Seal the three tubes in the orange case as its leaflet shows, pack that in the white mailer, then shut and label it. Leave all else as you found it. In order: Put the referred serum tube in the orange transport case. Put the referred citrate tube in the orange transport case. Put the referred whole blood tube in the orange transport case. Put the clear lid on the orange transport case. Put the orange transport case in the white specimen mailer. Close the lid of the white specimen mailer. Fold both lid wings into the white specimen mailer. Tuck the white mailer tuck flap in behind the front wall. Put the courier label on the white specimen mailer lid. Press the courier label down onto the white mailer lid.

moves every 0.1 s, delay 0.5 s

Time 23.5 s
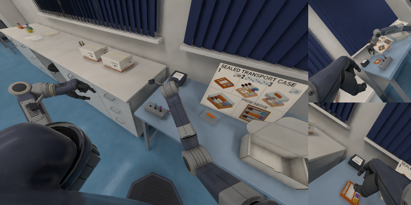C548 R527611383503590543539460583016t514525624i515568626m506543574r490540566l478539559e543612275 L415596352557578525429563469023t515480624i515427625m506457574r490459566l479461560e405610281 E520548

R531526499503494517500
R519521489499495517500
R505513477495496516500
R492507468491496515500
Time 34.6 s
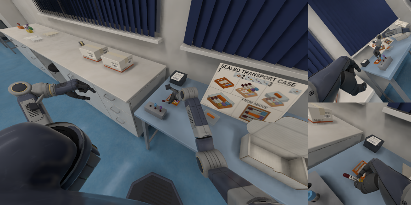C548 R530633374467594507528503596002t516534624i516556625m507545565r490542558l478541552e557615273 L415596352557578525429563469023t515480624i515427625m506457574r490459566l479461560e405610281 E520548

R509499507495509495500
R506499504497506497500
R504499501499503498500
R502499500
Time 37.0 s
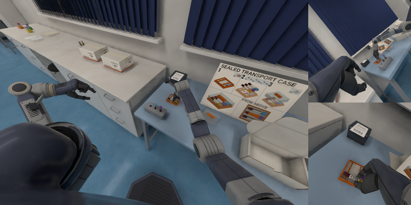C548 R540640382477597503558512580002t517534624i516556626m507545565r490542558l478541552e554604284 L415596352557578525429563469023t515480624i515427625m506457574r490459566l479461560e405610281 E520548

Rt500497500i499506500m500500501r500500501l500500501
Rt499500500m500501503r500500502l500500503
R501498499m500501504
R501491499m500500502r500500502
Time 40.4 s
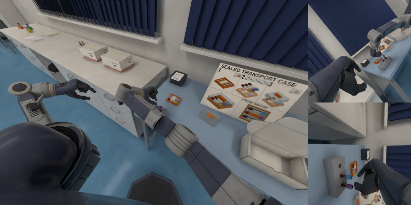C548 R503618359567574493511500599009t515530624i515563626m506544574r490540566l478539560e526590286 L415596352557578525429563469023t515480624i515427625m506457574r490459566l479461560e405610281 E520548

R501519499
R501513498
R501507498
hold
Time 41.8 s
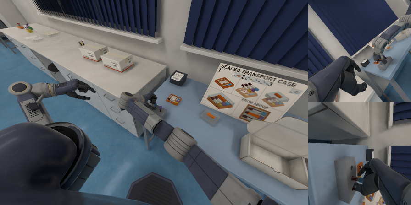C548 R503631359567574493510500600010t515530624i515565625m506544574r490540566l478539560e525593284 L415596352557578525429563469023t515480624i515427625m506457574r490459566l479461560e405610281 E520548

Rt500504500i500497500
Rt500502499i500499499
Rt501507498i501493498m500500498r500500499l501501498
Rt502512495i502488496m500500497r500500497
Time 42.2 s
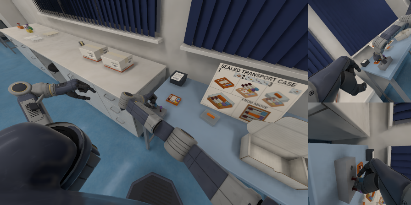C548 R503630359567574493510500600004t515534624i516562625m506544574r490540566l478539560e525593284 L415596352557578525429563469023t515480624i515427625m506457574r490459566l479461560e405610281 E520548

Rt502513495i502487496l501500497
Rt501513495m500500497r500500497l501500497
Rm500500497r500500497
Rm500500497r500500497l500500498
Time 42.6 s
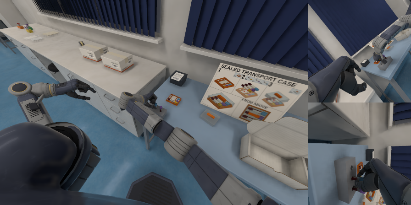C548 R503630359567574493510500600001t515537625i515561625m506544574r490540566l478539560e525593284 L415596352557578525429563469023t515480624i515427625m506457574r490459566l479461560e405610281 E520548

Rm500500497r500500497l500500498
R501495499
R501487499m500500497r500501497l500501498
R501477498
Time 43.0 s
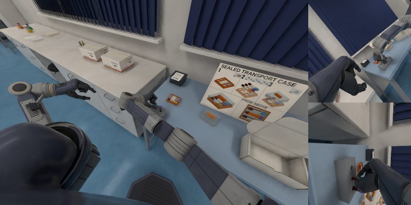C548 R503630359567574493510500600000t515538624i516560625m506544571r490540563l479539557e525593284 L415596352557578525429563469023t515480624i515427625m506457574r490459566l479461560e405610281 E520548

R501470498t502512496m500500497l500501498
R504467501501501503500
R510467506503502508500m500500497r500501499l500501499e512491510
R517474511504503512500
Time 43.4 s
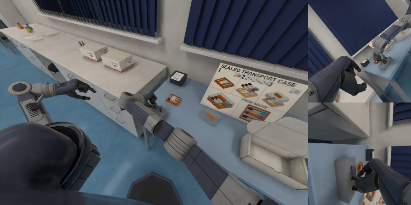C548 R503630359567574493510500600000t515538624i516560625m507544568r490540559l479540554e525593284 L415596352557578525429563469023t515480624i515427625m506457574r490459566l479461560e405610281 E520548

R522484513505504514500
R523491514506505516500m500501500r499501499
R524494515506505516500
R524495515506505516500
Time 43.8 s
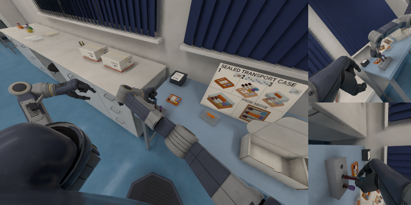C548 R503618360565576494510499599000t515538624i516560625m507544565r490541557l478541552e526590286 L415596352557578525429563469023t515480624i515427625m506457574r490459566l479461560e405610281 E520548

R525497514506505516500
R526499513506505516500
R527500513506505517500
R527502513506505517500
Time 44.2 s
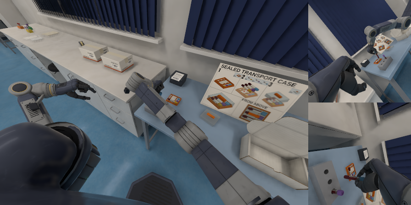C548 R511611366548588497516495598000t515538624i516560625m507545563r490542557l478541551e536591289 L415596352557578525429563469023t515480624i515427625m506457574r490459566l479461560e405610281 E520548

R527502513506505516500
R526504513505506516500
R525506513505506516500
R523510512506505516500
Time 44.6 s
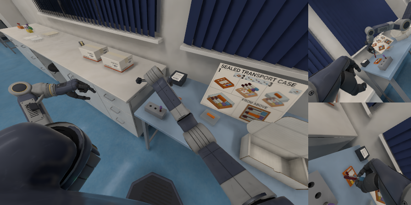C548 R521610373525597502526491596000t515538624i516560625m507545563r490542556l478542551e545595289 L415596352557578525429563469023t515480624i515427625m506457574r490459566l479461560e405610281 E520548

R522512511506505517500
R520516510506506517500
R518520510506506516500
R517523510506506516500
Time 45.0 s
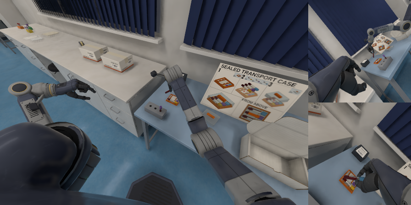C548 R531611380501600509536491593000t515538624i516560625m507545563r490542556l478542551e552599287 L415596352557578525429563469023t515480624i515427625m506457574r490459566l479461560e405610281 E520548

R517524509506506516500
R514521507505505514500
R510514505503504510500
R506507502502502506500
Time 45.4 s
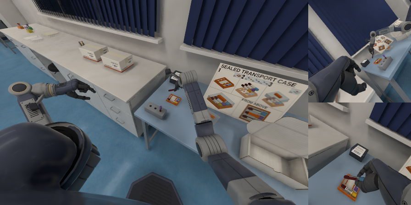C548 R540617386477595519546494589000t515538624i516560625m507545563r490542556l478542551e557605283 L415596352557578525429563469023t515480624i515427625m506457574r490459566l479461560e405610281 E520548

R502504500
R501502499501501501500
hold
hold
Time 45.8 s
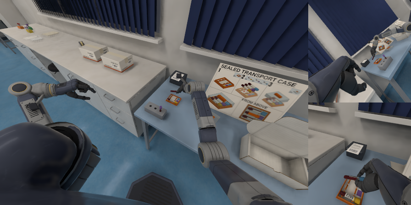C548 R545627390458586529554498584000t515538624i516560625m507545563r490542556l478542551e559610279 L415596352557578525429563469023t515480624i515427625m506457574r490459566l479461560e405610281 E520548

hold
R500512499500502499500
R499525498501505499500
R499526497
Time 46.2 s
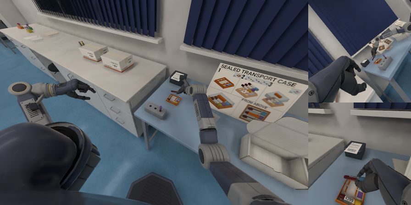C548 R547629392453583531556500583000t515538624i516560625m507545563r490542556l478542551e559611278 L415596352557578525429563469023t515480624i515427625m506457574r490459566l479461560e405610281 E520548

R500519498
R501510499500501500500
hold
hold
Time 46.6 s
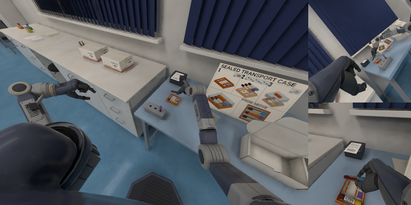C548 R547631392454583532557500582000t515538624i516560625m507545563r490542556l478542551e559611277 L415596352557578525429563469023t515480624i515427625m506457574r490459566l479461560e405610281 E520548

Rt501509497i501490497
Rt500503499i500497499
Rt500499500i500501500
Rt500498500i500502500
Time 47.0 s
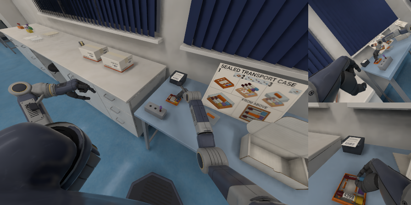C548 R547640392456583534560499580000t515538624i516560625m507545563r490542556l478542551e558614275 L415596352557578525429563469023t515480624i515427625m506457574r490459566l479461560e405610281 E520548

Rt500498500i500502500
Rt500498500
hold
Rt501496500m500500503r500498503l500499503
R501498498m500498507r500498506
R501490498t500497500m500497506r500498506l501497504
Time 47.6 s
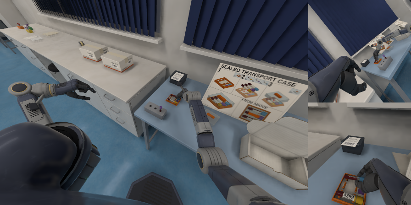C548 R547640392456583534560499580002t515536624i516561625m507545563r490542556l478542551e558614275 L415596352557578525429563469023t515480624i515427625m506457574r490459566l479461560e405610281 E520548

R500481498m500499506r500500502l501499504
R498470497499499497500m499501504r500500502l501499504
R496464494497498493500m499501504r500500502l500501503
R492465490495497489500r500499503l500500502
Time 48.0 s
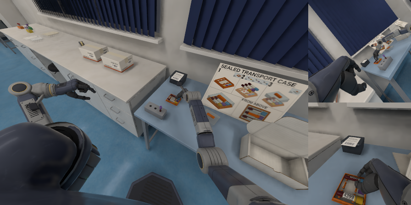C548 R546640392456583534560499580005t515534624i516563625m507545563r490542557l478541552e558614275 L415596352557578525429563469023t515480624i515427625m506457574r490459566l479461560e405610281 E520548

R489471486493496486500m500500502r500500502e500487512
R488476485493495484500r500500502
R489478485493495484500
R486481485492495484500
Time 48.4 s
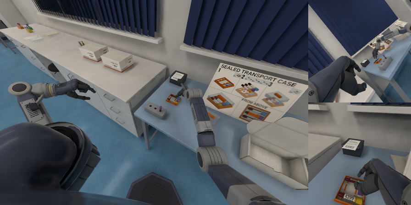C548 R546633391457584533560499580007t515531624i516563625m507543571r490540562l479539557e558612276 L415596352557578525429563469023t515480624i515427625m506457574r490459566l479461560e405610281 E520548

R484485484492496484500
R482489484492496484500
R480493483492496484500
R479496482492496484500
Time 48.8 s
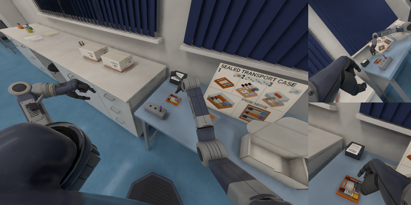C548 R543620386473593524555494584007t515531624i516563625m506544574r490540565l478539559e557607281 L415596352557578525429563469023t515480624i515427625m506457574r490459566l479461560e405610281 E520548

R478498482492496484500
R477499482492497485500
R477499482492497485500
R478501482492496484500
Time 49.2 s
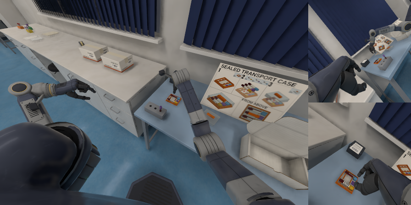C548 R536614379496599511547492588007t515531624i516563625m506544574r490540566l478539559e553602285 L415596352557578525429563469023t515480624i515427625m506457574r490459566l479461560e405610281 E520548

R479503481492496484500
R480505480492497485500
R482507480492497485500
R483508480492497484500
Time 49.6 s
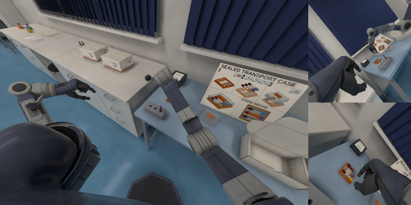C548 R527613371519598500540492591007t515531624i516563625m506544574r490540566l478539559e547598287 L415596352557578525429563469023t515480624i515427625m506457574r490459566l479461560e405610281 E520548

R484508481492497485500
R487507484494498488500
R492505488496499492500
R497502493
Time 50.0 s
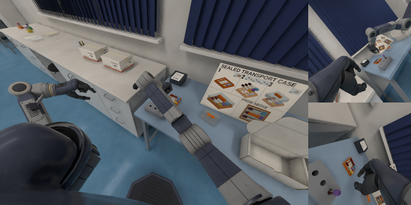C548 R519614363542590489534495594007t515531624i516563625m506544574r490540566l478539559e538594288 L415596352557578525429563469023t515480624i515427625m506457574r490459566l479461560e405610281 E520548

R500500497499500499500
hold
hold
R500499499
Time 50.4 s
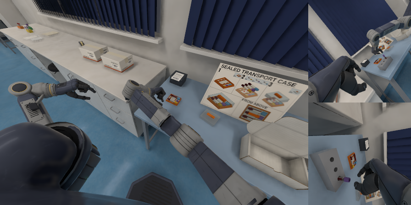C548 R512617355561577482529499596007t515531624i516563625m506544574r490540566l478539559e530592287 L415596352557578525429563469023t515480624i515427625m506457574r490459566l479461560e405610281 E520548

hold
R500500499t500495500i499504500
R500507499
R500515499500499501500
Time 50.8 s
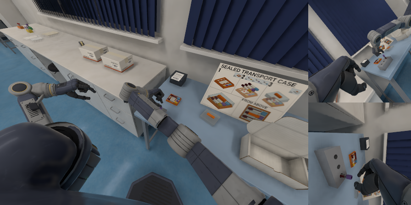C548 R511618354564574480529500596007t515531624i516563625m506544574r490540566l478539559e528591286 L415596352557578525429563469023t515480624i515427625m506457574r490459566l479461560e405610281 E520548

R501521499
R501523499
R501519498
R501513498
R501507498
hold
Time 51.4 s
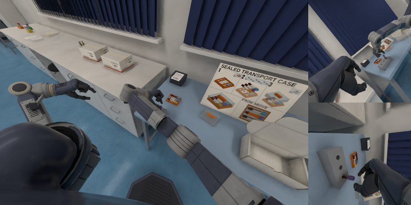C548 R511621354564574481529500596014t515526624i515566625m506544574r490540566l478539559e528592286 L415596352557578525429563469023t515480624i515427625m506457574r490459566l479461560e405610281 E520548

hold
hold
Rt500504500i500496500
hold
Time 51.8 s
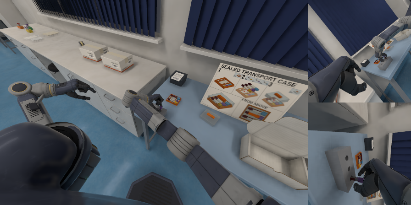C548 R511630354564575481528500596014t515526624i515566625m506544574r490540566l478539559e528595284 L415596352557578525429563469023t515480624i515427625m506457574r490459566l479461560e405610281 E520548

Ri500496500
Rt500503500i500496500
Rt500503500i500496500
Ri501496500
Rt500503500i501495500
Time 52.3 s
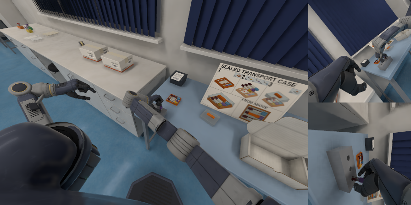C548 R511631354564575481528500596012t515528624i515565625m506544574r490540566l478539559e528595284 L415596352557578525429563469023t515480624i515427625m506457574r490459566l479461560e405610281 E520548

Rt500503500i501496500
Rt500503500i500495500
Rt500503499i500496498
Rt501509497i501491496m500500497r500501498l501500498
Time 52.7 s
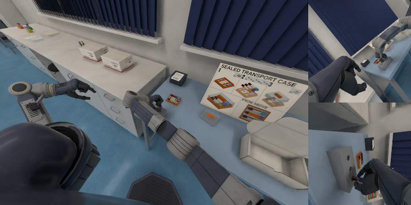C548 R511631354564575481528500596005t515532624i516560625m506544574r490540566l478539559e528595284 L415596352557578525429563469023t515480624i515427625m506457574r490459566l479461560e405610281 E520548

Rt501514495i502487494r500500497
R500495499t501513496m500500497l501501497
R500487499m500500497r500500497
R501478498m500500497r500500497l501501498
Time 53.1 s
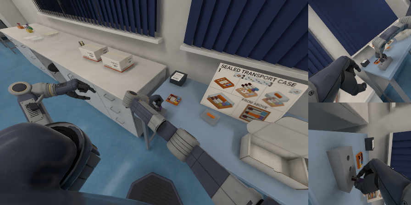C548 R511631354564575481528500596003t515533624i516557626m506544574r490540566l478539559e528595284 L415596352557578525429563469023t515480624i515427625m506457574r490459566l479461560e405610281 E520548

R501471498m500500497l500500498
R503467501502501502500t501513496m500500497r500500497l500500498
R508467506503502507500
R513474510504503511500m500500497r500501497l500501498
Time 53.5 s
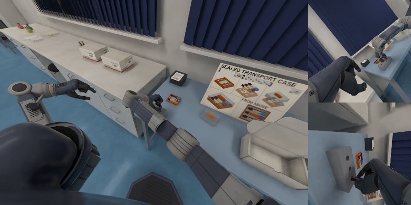C548 R511629354564575481528500596001t515534624i516556625m506544571r490540563l479540557e528595284 L415596352557578525429563469023t515480624i515427625m506457574r490459566l479461560e405610281 E520548

R515483513506503514500
R517490515507504516500m500500497r500501498l500501498
R518493515507504516500
R519495514507504516500
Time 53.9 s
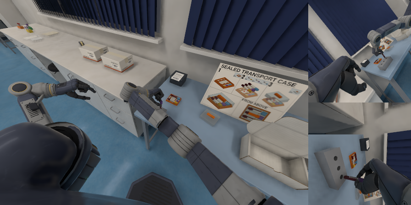C548 R512617355562577482529499596001t515534624i516556625m506544568r490540560l479540554e529592286 L415596352557578525429563469023t515480624i515427625m506457574r490459566l479461560e405610281 E520548

R520497513506504516500m500501498r500501499
R521499513506504516500
R522500514507504516500
R523502514507505516500r500502499
